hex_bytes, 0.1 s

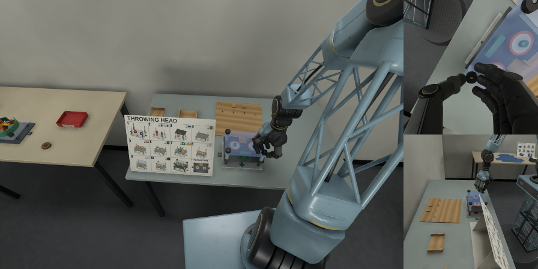R 298 741 488, 0 100 0, -48 0 88, 22, tips 0 -22 175, 30 16 176, 0 23 178, -30 15 176. Base. Camera 1713, 0 79 62, 100 0 0

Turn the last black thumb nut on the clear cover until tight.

7FE7F97FC7FE802A96F3B800800800800800800800800800800800800800800800
